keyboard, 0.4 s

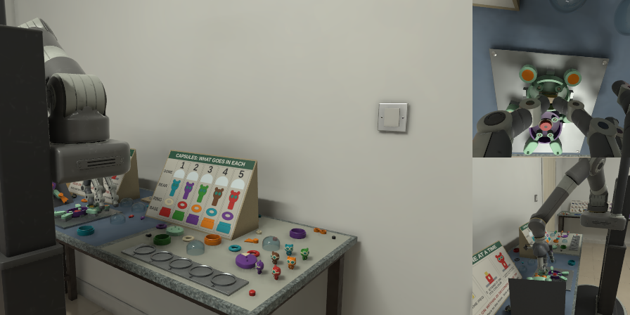R -549 389 1434, -2 99 -11, 82 -5 -58, 3, tips 0 -14 176, 30 94 176, 0 12 178, -30 95 176. Base. Camera 441, 0 15 99, 100 -1 0

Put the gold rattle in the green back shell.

> d1 f4 x3
